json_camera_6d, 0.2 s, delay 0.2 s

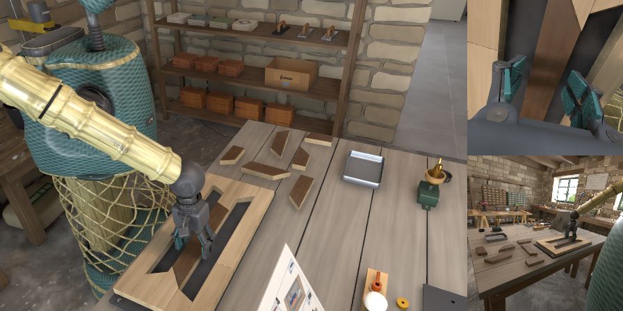R -106 243 958, 1 82 58, -91 -22 34, 71. Camera 800, -1 -81 -58
{"arm": {"position": [-0.106, 0.243, 0.958], "rotation": [-0.404, 0.532, -0.744, -0.915, -0.222, 0.338], "gripper": 0.071}}

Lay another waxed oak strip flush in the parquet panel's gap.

{"arm": {"position": [-0.107, 0.237, 0.954], "rotation": [-0.404, 0.531, -0.745, -0.915, -0.221, 0.338], "gripper": 0.071}}
